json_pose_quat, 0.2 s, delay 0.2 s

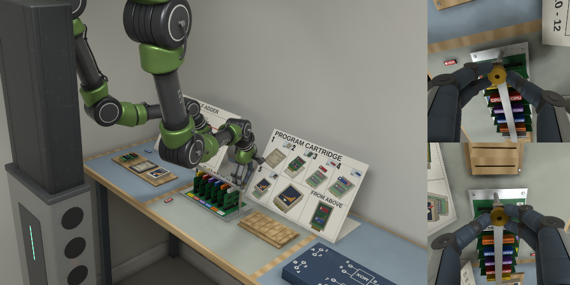R 572 -113 936, -8 -1 -100, -99 -7 8, 15, tips 0 -17 145, 12 15 146, -12 13 145. L 578 131 937, -8 3 -100, 95 -31 -8, 15, tips 0 17 145, 12 -16 145, -12 -15 146. Base. Camera -590 -1047 1754, 67 62 -41, 70 -71 5
{"right": {"position": [0.572, -0.113, 0.936], "rotation": [0.030, 0.731, -0.681, -0.027], "gripper": 0.015, "thumb": [0.000, -0.017, 0.145], "index": [0.012, 0.015, 0.146], "middle": [-0.012, 0.013, 0.145]}, "left": {"position": [0.578, 0.131, 0.937], "rotation": [0.034, -0.809, -0.586, 0.023], "gripper": 0.015, "thumb": [0.000, 0.017, 0.145], "index": [0.012, -0.016, 0.145], "middle": [-0.012, -0.015, 0.146]}, "base": [0.000, 0.000, 0.000]}

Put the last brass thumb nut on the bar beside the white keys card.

{"right": {"position": [0.572, -0.113, 0.930], "gripper": 0.000, "thumb": [0.000, -0.004, 0.140], "index": [0.012, 0.003, 0.141], "middle": [-0.012, 0.002, 0.141]}, "left": {"position": [0.577, 0.131, 0.930], "gripper": 0.000, "thumb": [0.000, 0.006, 0.141], "index": [0.012, -0.005, 0.142], "middle": [-0.012, -0.008, 0.144]}}
